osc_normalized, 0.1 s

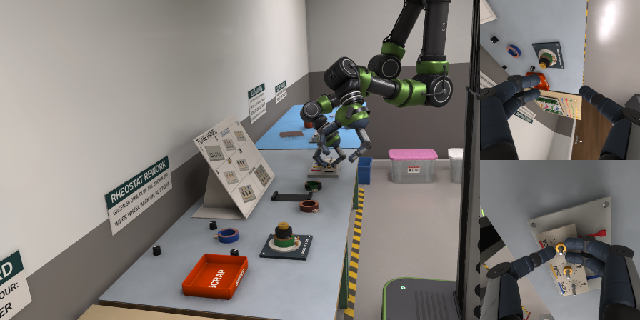R 441 29 29, 0 1 -100, 99 -15 0, 12, tips 0 -15 130, 12 14 130, -12 14 130. L 345 558 229, 31 39 -87, -94 24 -23, 56, tips 0 37 134, 12 -36 136, -12 -36 136. Base. Camera 213 1723 572, 32 -91 -28, -95 -31 -9

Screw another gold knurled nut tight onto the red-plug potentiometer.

[0.000, 0.000, -0.004, 0.000, 0.000, 0.000, 0.81, 0.000, 0.000, 0.000, 0.000, 0.000, 0.000, 0.000, 0.000, 0.000, 0.000, 0.000, 0.000, 0.000, 0.000, 0.000, 0.13, 0.000, 0.000, 0.000, 0.000, 0.000, 0.000, 0.000, 0.000, 0.000, 0.000, 0.000, 0.000]
